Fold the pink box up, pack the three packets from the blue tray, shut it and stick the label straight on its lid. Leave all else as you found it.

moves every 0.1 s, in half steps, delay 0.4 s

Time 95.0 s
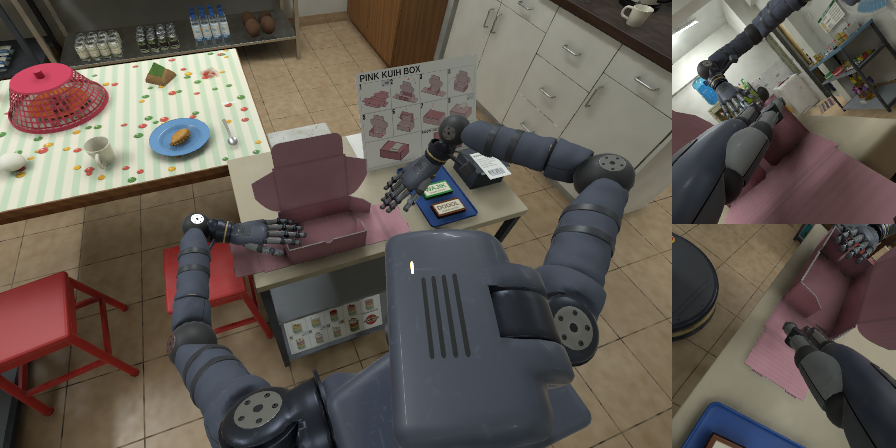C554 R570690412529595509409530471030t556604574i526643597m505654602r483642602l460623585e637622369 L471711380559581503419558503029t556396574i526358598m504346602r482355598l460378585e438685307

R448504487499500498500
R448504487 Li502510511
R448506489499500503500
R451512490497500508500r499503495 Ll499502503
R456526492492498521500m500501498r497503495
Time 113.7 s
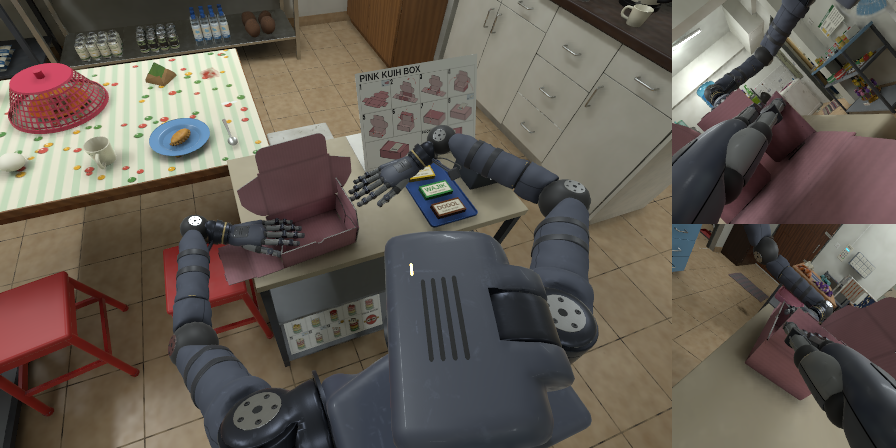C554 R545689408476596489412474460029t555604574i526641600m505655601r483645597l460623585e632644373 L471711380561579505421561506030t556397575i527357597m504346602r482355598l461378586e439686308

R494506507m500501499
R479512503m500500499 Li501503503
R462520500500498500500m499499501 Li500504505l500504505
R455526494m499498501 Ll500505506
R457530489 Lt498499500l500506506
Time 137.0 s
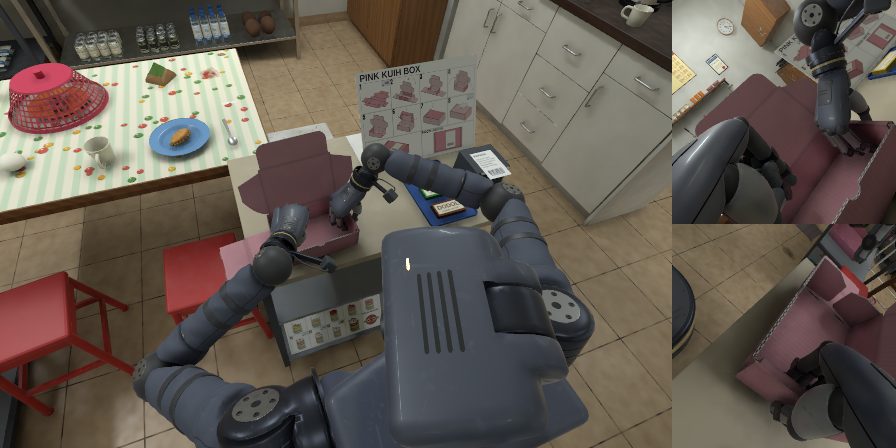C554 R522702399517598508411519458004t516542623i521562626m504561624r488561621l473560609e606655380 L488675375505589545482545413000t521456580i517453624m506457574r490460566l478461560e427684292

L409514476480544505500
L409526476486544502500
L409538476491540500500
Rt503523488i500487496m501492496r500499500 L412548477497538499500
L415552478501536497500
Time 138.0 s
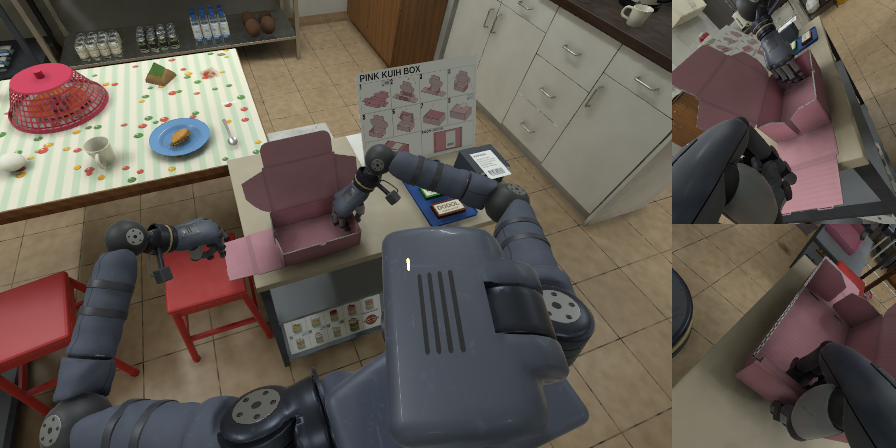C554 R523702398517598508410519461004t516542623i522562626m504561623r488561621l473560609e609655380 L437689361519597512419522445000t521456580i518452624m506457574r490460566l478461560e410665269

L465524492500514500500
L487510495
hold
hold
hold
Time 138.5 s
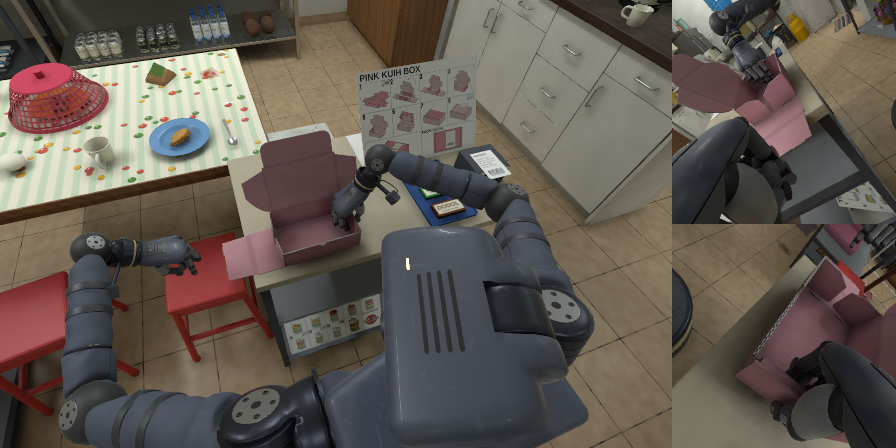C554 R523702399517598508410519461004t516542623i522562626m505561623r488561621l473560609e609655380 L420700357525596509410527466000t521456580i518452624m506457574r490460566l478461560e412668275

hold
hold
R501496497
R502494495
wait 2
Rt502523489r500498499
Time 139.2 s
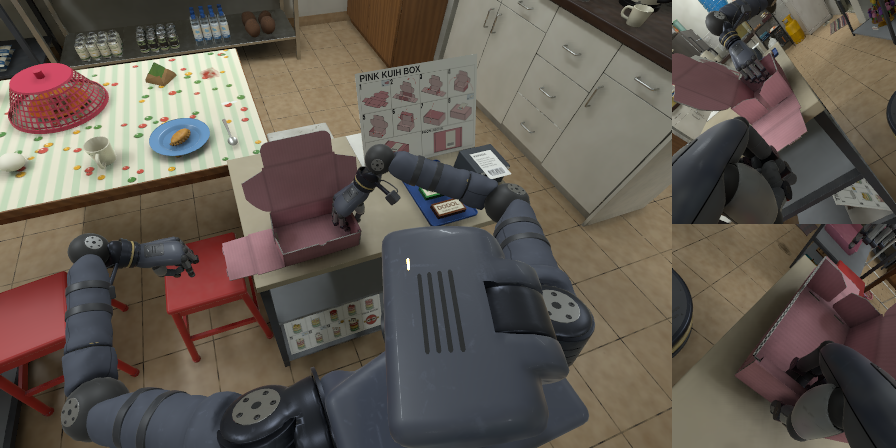C554 R523702398517598508410519461004t516543623i522562626m505561623r488561621l473560609e609655380 L420701357525597509410526466000t521456580i518452624m506457574r490460566l478461560e412668275

Lt503497502i499493502m500500502
Lt515485507i498468504m499499517r500501509l500500502
Lt527470507i501436496m497467547r498489537l499500516
Lt531459501i505418475m498414541r494445553l491476541
Lt522457489i508436469m499395508r493403527l481432534
Lt507467484i509467476m501422481r494407493l483419508
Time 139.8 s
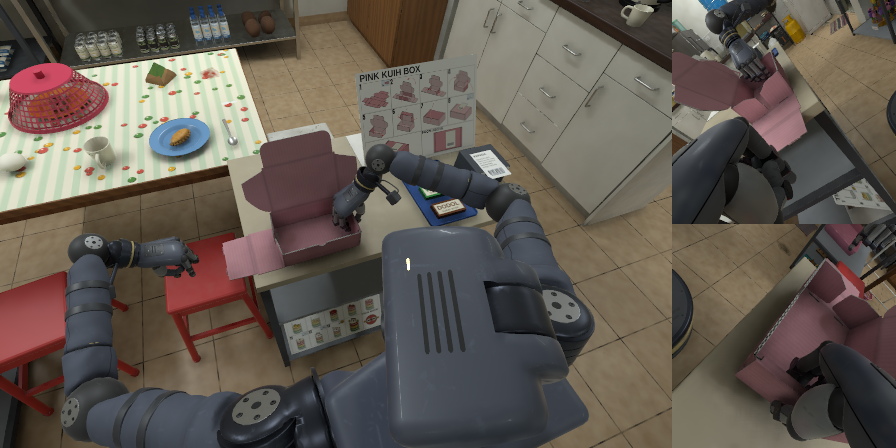C554 R523701398517598508410519461004t517543623i522562626m505561623r488560621l473560609e609655380 L420701357524597509410526466000t523454582i517449626m506457576r490460566l478461560e412668275

Lt501482487m501467479l490444489
Lt497493494i503496496m500491491r500485488l499479487
Lt498498499r500496496l500493493
L488512499m500499499l500495495
L473530495500502500500r500498498
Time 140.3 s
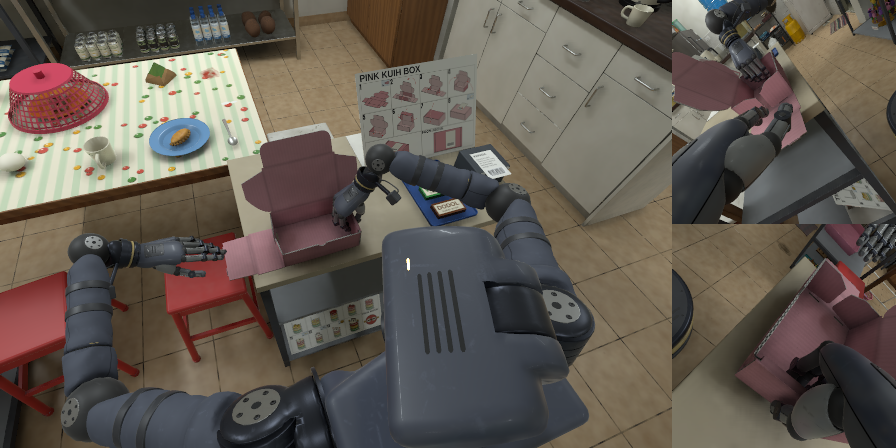C554 R523701398518598508410519461004t517543623i522562626m505561623r488560621l473560609e609655380 L420701357524597509410526466030t558400578i525359600m504351607r483364606l460391597e412668275

L465548492
L467560491t501500500
L480568494
L493572499
L512560506
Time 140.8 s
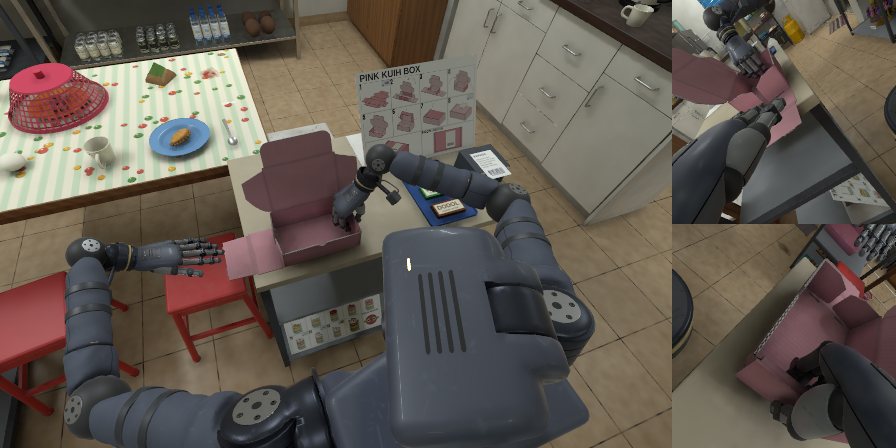C554 R523701398517598508410519461004t517543623i522562626m505561623r488560621l473560609e609655380 L415706356525597508409526467030t556396575i526356597m504347602r483356597l460377585e413669277

L528538509t498499500
Rt501523489m500491496 L539520513
L544512514e504508494
L537496513t500500499
L524478509t501500500
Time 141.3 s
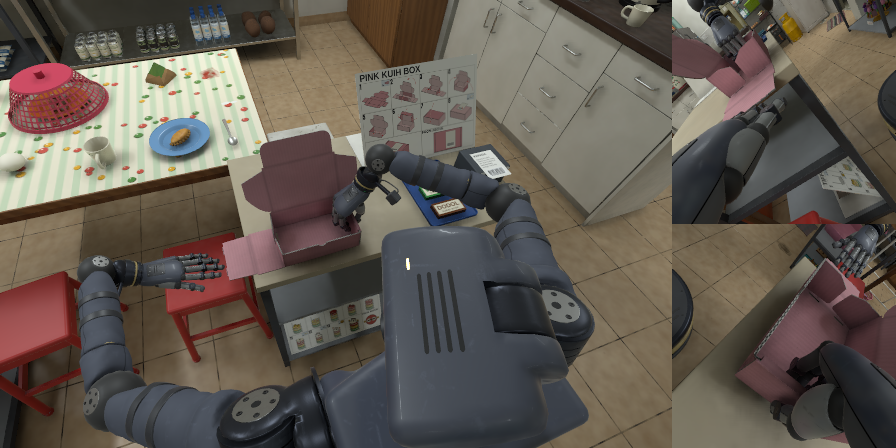C554 R523701398518598508410519461004t517543623i522562626m505561623r488560621l473560609e609655380 L415723356525597508409526467030t557397575i526356597m504347602r483355597l460377585e416675279

L512466503t500500499
L505462502t500500501
L501470502t499500500
L500486500m500499499
hold
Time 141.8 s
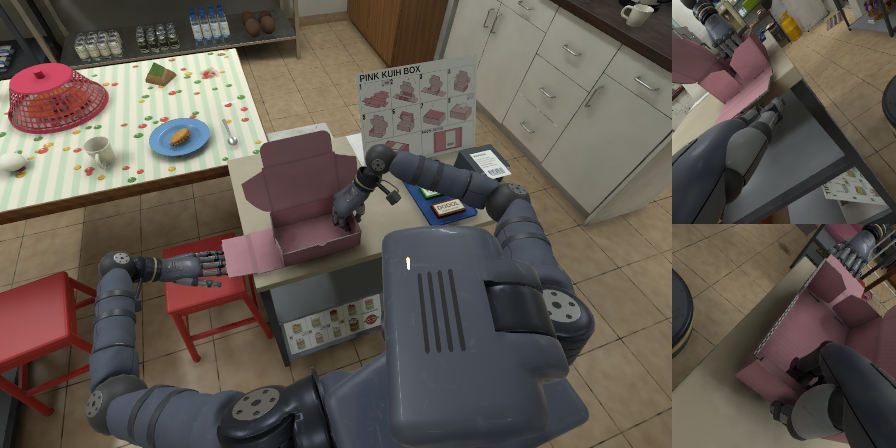C554 R524701398518598508410519461004t516542623i522562626m504561623r488560621l473560609e609655380 L423721359524597508409526467030t556396574i526356597m504347602r483355597l460377585e416676278

hold
Rt501522489r500499500 Lm500499499
Rt500511495i499494498m500496498
Rt500499500i500501500m500501500r500501500 Lm500499498
Rt500498500i500502500m500502500r500502500l500502500 Lm500499498
Rt500498500i500503500m500503500r500503500l500503500
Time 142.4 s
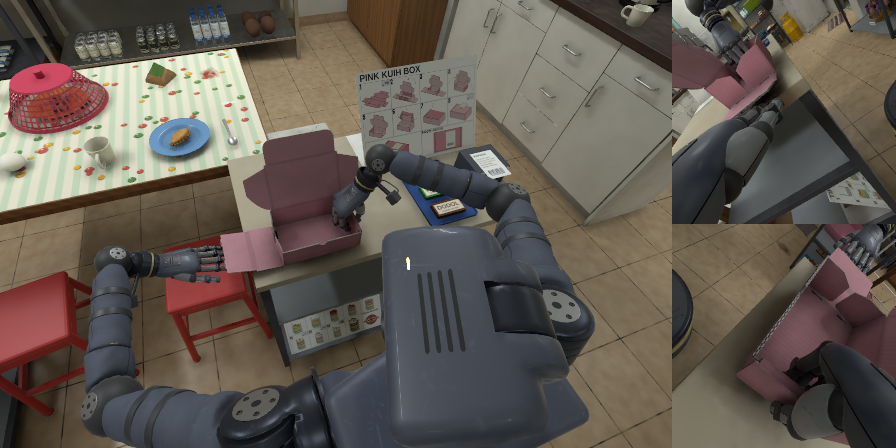C554 R523701398517598508410519461005t516542623i522562626m504561623r488560621l473560609e609655380 L423716359524597508409526467030t555396574i526356597m504346602r483355597l460377585e415674278

Rt500497500i500504500m500504500r500504500l500505500 Lm500501500
Rt500488501i500507500m500508501r500508500l500509500 Lm500501501
Rt499487501i500505500r500506501 Lm500501501
Ri500502499m500503501 Lm500500501
Ri500499500m500499501
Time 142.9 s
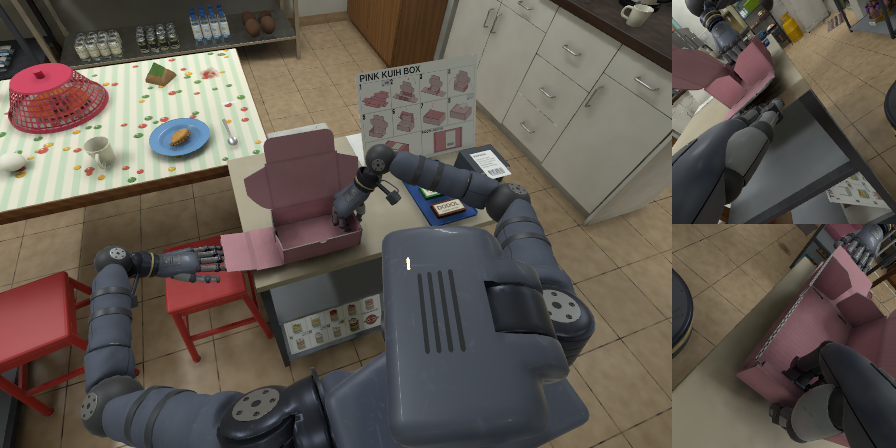C554 R524701398518598508410519461011t516539623i521565626m504564623r488563621l473562609e609655380 L423716359525597508409526467031t555396574i526356597m504345600r483355597l460377585e415674278

Rt500498500
Ri500499500
hold
R502484499
R502460499e504474505
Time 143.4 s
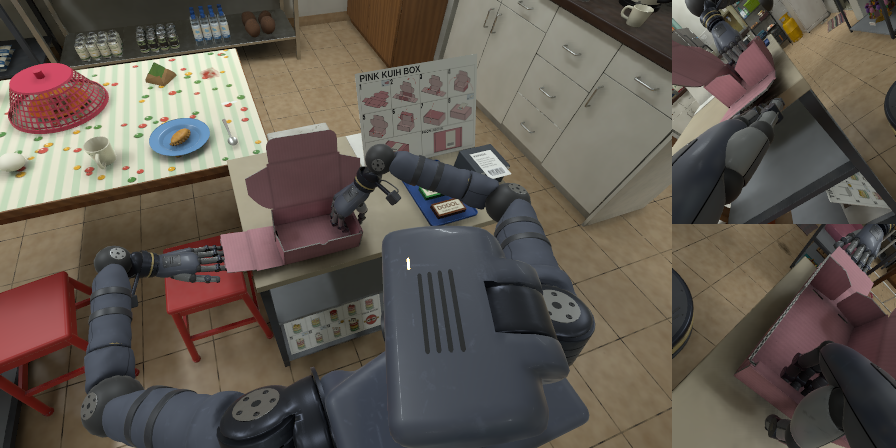C554 R523701398518598508410519461029t515526624i521570625m504570625r488569622l473571609e609655380 L423716359525597508409526467030t555396574i526356597m504346602r483355597l460377585e415674278

R504440498
R504434498
R499438494500508504500
R495446489500520509500
R491464485502532514500
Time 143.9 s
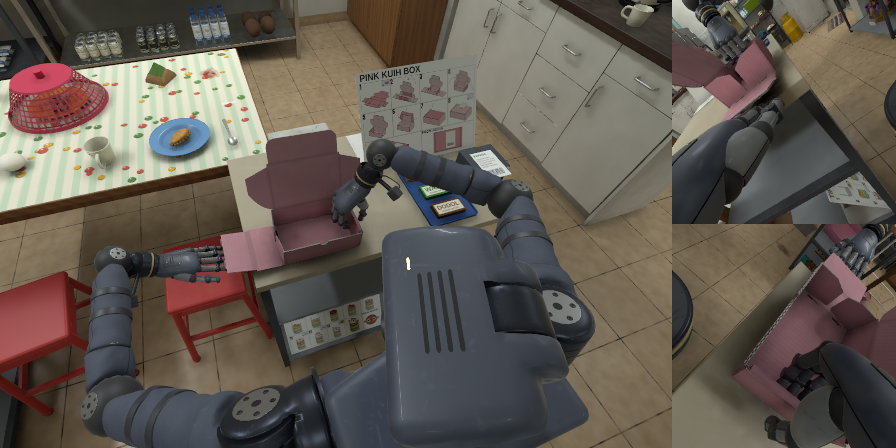C554 R524696398518598508410519461028t515525624i521569625m504569625r488569622l473571609e609653380 L423717359525597508409526467030t555396574i526356597m504347602r483355597l460377585e415674278

R486480480502540519500
R485492478503546521500
R483496477503548521500
R483496477501548522500
R484496476502548523500
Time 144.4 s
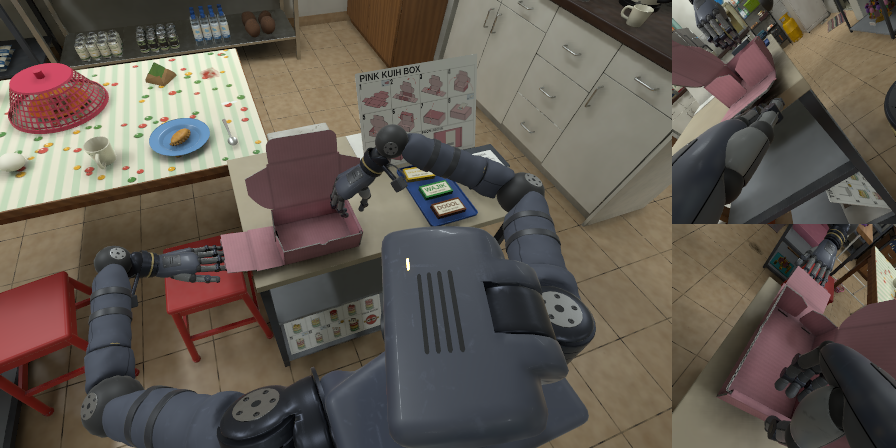C554 R522682395511599507403512478028t515525624i521569625m504569625r488569622l473571609e613647380 L423716359525597508409526467030t555396574i526356597m504347602r483355597l460377585e415674278

R484496476504548522500
R484496475503548521500
R482496475503546521500e491514500
R483496477503544521500
R484496481502538519500
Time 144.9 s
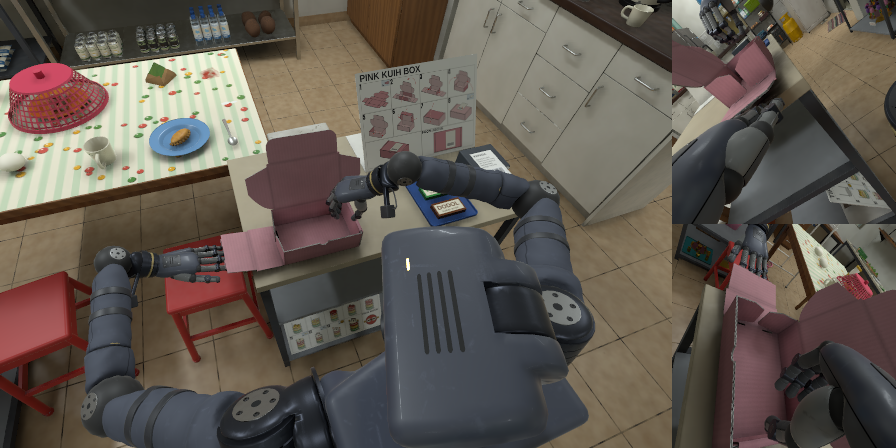C554 R516681388492599509404490527028t515525624i521569625m504569625r488569622l473571609e622651377 L423716359525597508409526467030t555396574i526356597m504347602r483355597l460377585e415674278

R489496485501530515500
R494498492500518509500
hold
hold
hold
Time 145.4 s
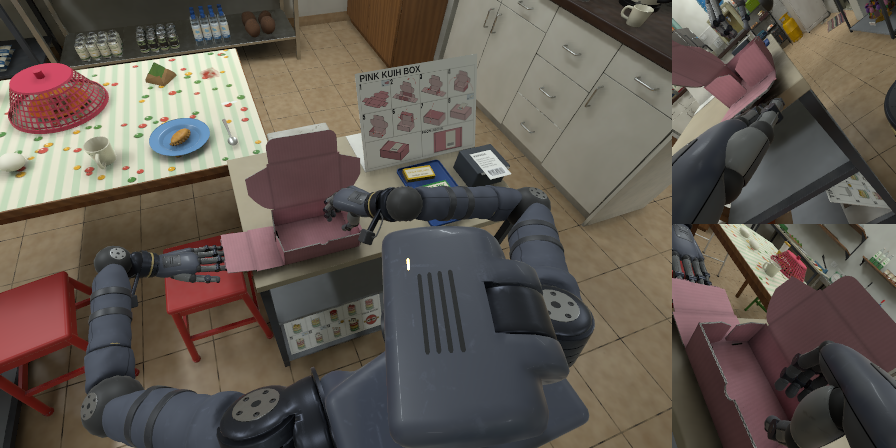C554 R512679383479596517424473559028t515525624i521569625m504569625r488569622l473571609e618656377 L423716359525597508409526467030t555396574i526356597m504347602r483355597l460377585e415674278

Rt506502501i500506501m500501501
Rt530515497i501527499m500512503r499506501l499502500
Rt548535484i503554488m500547501r498523502l496512500
Rt545553467i505561476m500564491r496553493l491529494
R500498500t518560456m500562479r496563479l489543482
Rt490549463i502520485r497549475l492538478
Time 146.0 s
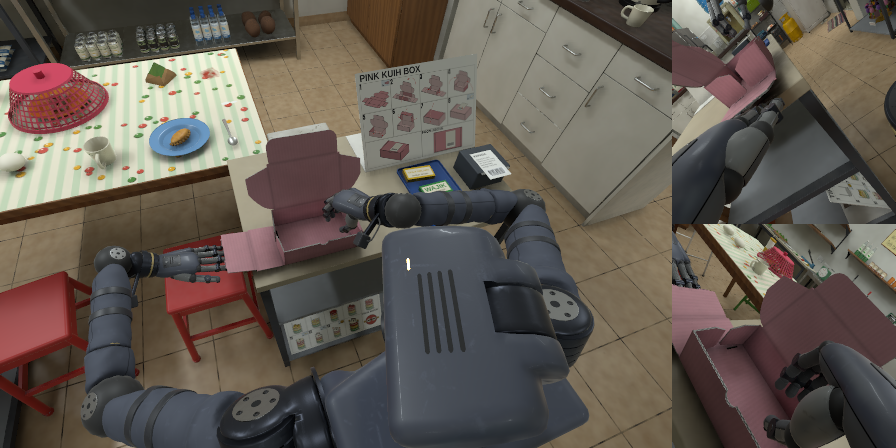C554 R511679382478596517426472562030t519526625i521572626m504570626r488570622l473571609e618657377 L423716359525597508409526467030t555396574i526356597m504347602r483355597l460377585e415674278

Rt487527479i501509492m500516488r499516489l497517488
Rt494508493i499501499m500507494r500504497l500506495
Rt499492506i493477518m500478513r501488509l500498502
Rt494477513i490443529m500429514r502451517l502479512
Rt483464512i492418521m502401482r506411494l510437507
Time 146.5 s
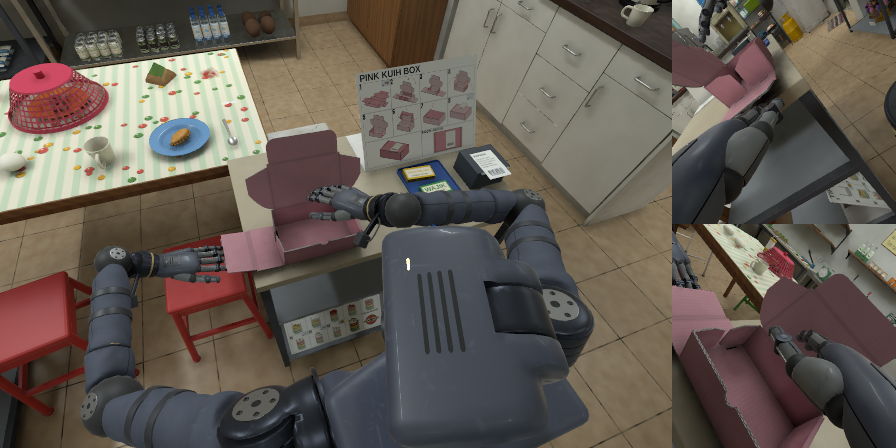C554 R511679382479596517426472561027t559601576i526640601m504646609r483640602l461619590e618657377 L423716359525597508409526467030t555396574i526356597m504347602r483355597l460377585e415674278

Rt471456501i498430506m502423453r506417457l515425478
Rt472464494i501460497m503466454r504453447l512447458
Rt480477493i501486497
Rt491492495i500496499r501499490l503498484
Rt497497497i500497499m500500498r500500497l501500495
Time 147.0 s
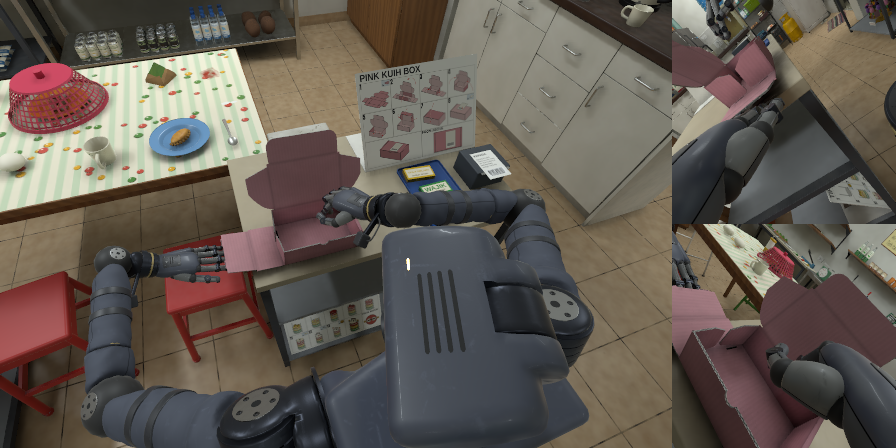C554 R511679382479596517426472561000t542569588i516563628m505550597r489551601l469557597e618657377 L423716359525597508409526467030t555396574i526356597m504347602r483355597l460377585e415674278

R493508512502502499500t498498498i500498499
R481518529
R468532544500502500500
R464544555500504500500t499500500
R470554545i500502501e478520499
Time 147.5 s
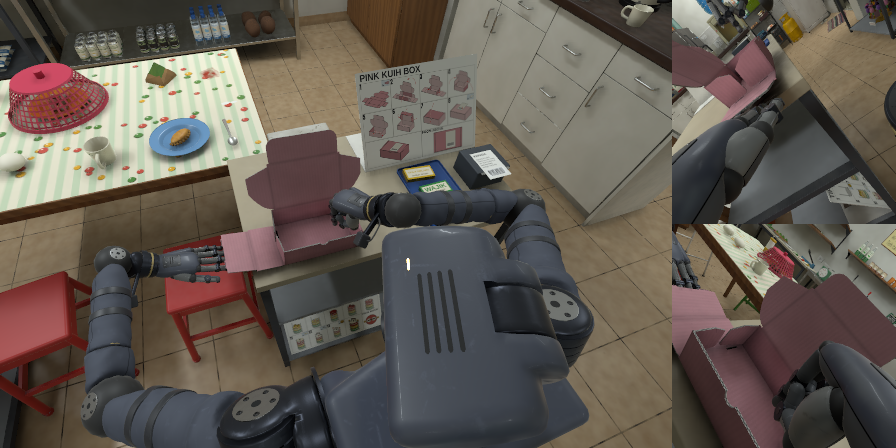C554 R511679383479596518426472562000t523545581i517549625m506544575r490540567l477539560e618657377 L423716359525597508409526467030t555396574i526356597m504347602r483355597l460377585e415674278

R485564525500502500500
R495568509
R501566502
R500552500
R500536500
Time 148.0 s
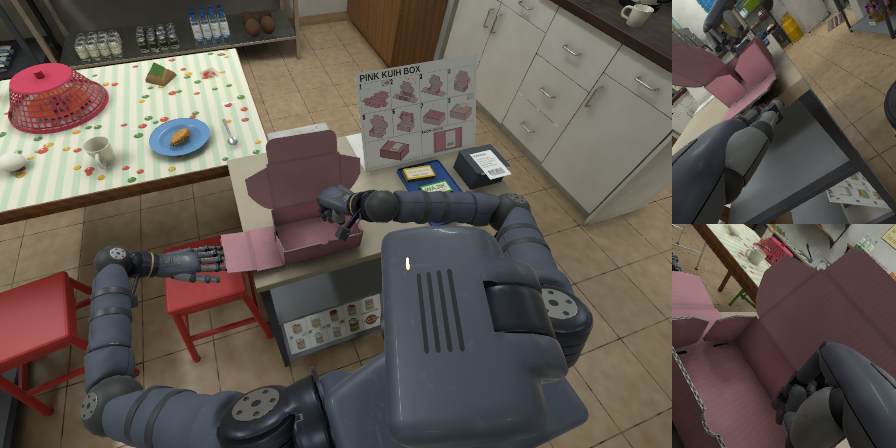C554 R503693395480596518428473563000t521544580i518547624m506544574r490540566l478539560e611663377 L423717359525597508409526467030t555396574i526356597m504347602r483355597l460377585e415674278

R499528498
R502524499
R502522499
hold
hold
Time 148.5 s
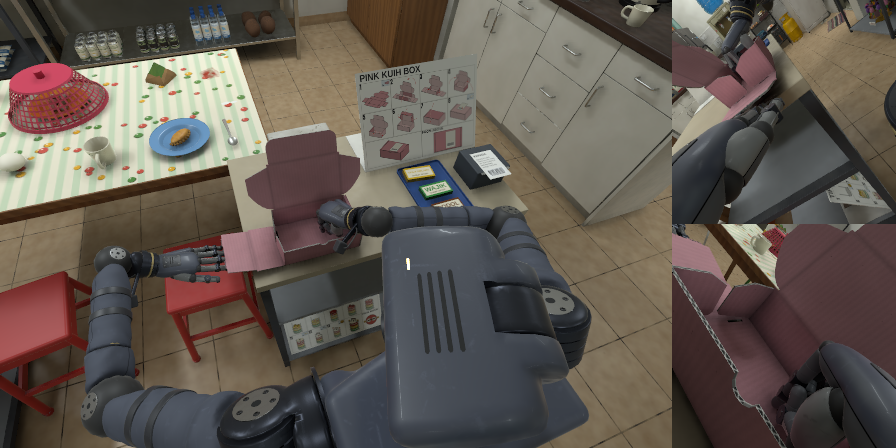C554 R503705395480596519428472563000t521544580i518548624m506544574r490540566l478539560e612670374 L423716359524597508409526467030t555396574i526356597m504347602r483355597l460377585e415674278

Ri499500500 L521500512500502500500
L545498521
L556490525500502500500
L552478522
L538460515
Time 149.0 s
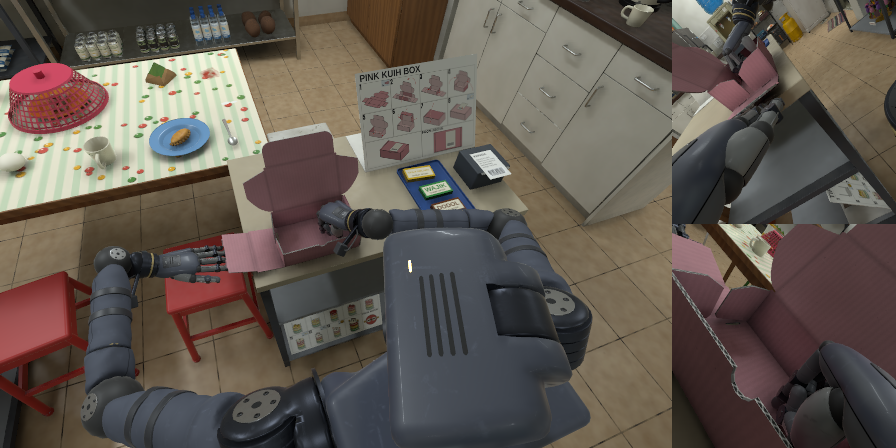C554 R503705395478596520428471563000t521544580i517547624m506544574r490540566l478539560e612671374 L424716359524597509409526467030t555396574i526356597m504347602r483355597l460377585e415674278

Ri499501500 L523444511m500499498
L515436508m501498497e489476505
L515438508m500496495
Ri499503501 L523442511
L533446513m500496495
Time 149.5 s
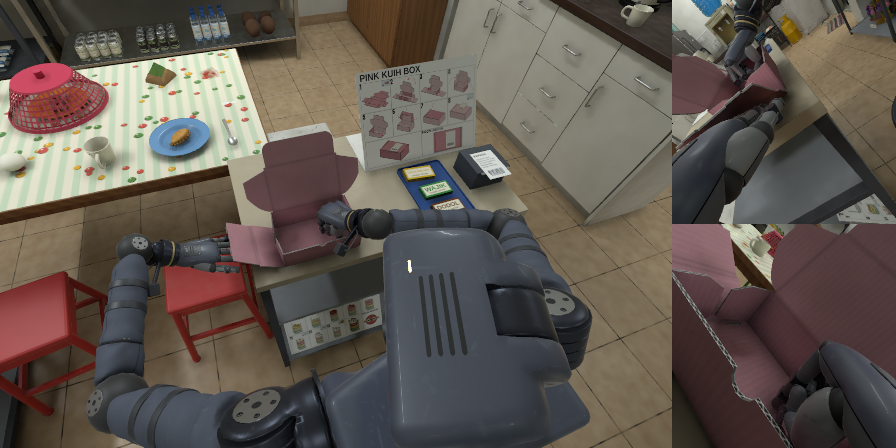C554 R503705395478596519428471563000t521544580i517547624m506544574r490540566l478539560e612671374 L437708364524597508409525468029t555396574i526356597m504349605r483355597l460377585e416674280

L541454516
L546462518m500498498
L548480522m500497497
L547496524m500498498
L544510523m500499500
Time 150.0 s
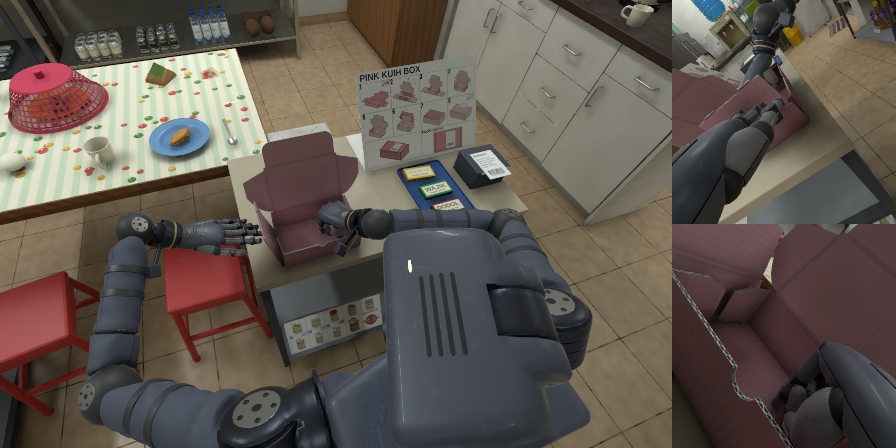C554 R503705395478596519428471563000t521544580i517548624m506544574r490540566l478539560e612671374 L445692366524597509409526468030t555396574i526356597m505346601r483355597l460377585e415670283

L542522520m500500501
L541532516501500497500m499501501
L536536516502500495500
L531542514503500492500m500503503e512520501
L522542509504500489500m500503503
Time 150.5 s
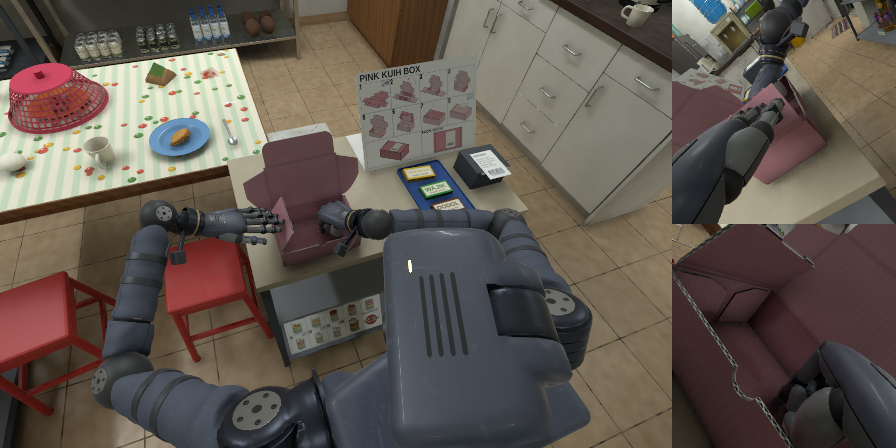C554 R503705395478596519428471563000t521544580i517548624m506544574r490540566l478539560e612671374 L457691372525597509409526468031t555396574i526356597m505345600r483355597l460377585e418672288

L503518505503500488500m500498496
L482490500503500488500m500496494
L455468493506500484500m500495493
L432460483508500479500m499497494
L419468478510502473500m499497494
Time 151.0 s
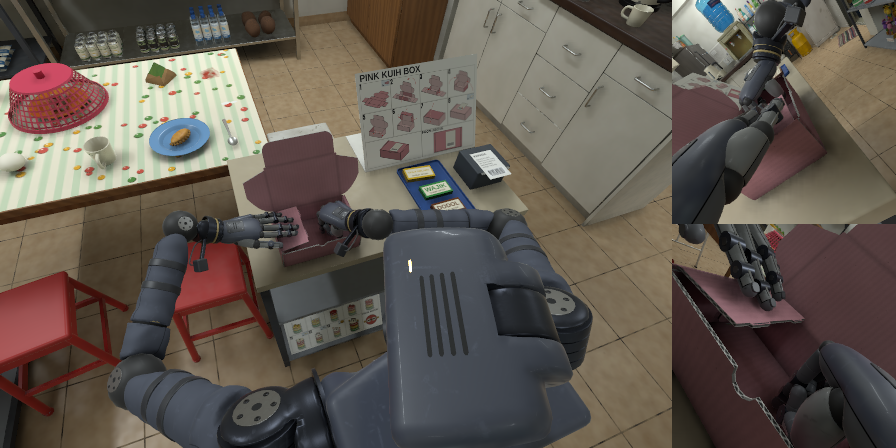C554 R503705395478596519428471563000t521544580i517548624m506544574r490540566l478539560e612671374 L465700374532594511411534469028t555396574i526356597m504350607r483355597l460377585e421677288

L419482478510506469500m499497494
L431494484508510470500m500500499
L444498489507510472500
L459500493503510479500m501500500
L473502495502508486500m500500499
